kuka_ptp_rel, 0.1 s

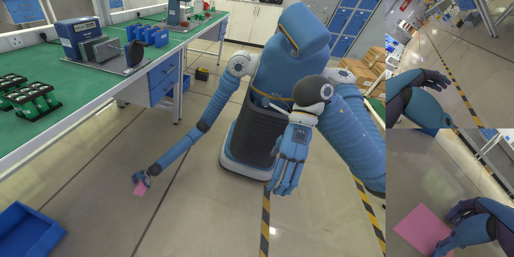R joints 31 15 18 76 -25 -68 74, 625 -683 15, 1 -6 -100, 9 -99 6, 76, tips 15 -4 142, 23 87 142, 6 87 142, -11 88 137. L joints 103 16 -51 108 42 -116 62, 776 -35 768, 0 0 -100, -100 0 0, 116, tips 15 27 139, 23 -111 142, 6 -111 142, -10 -112 137. Torso joints 21. Camera 1154 -184 1181, -72 -21 -67, -35 93 8

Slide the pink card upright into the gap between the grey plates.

R: GRIP(75.9)
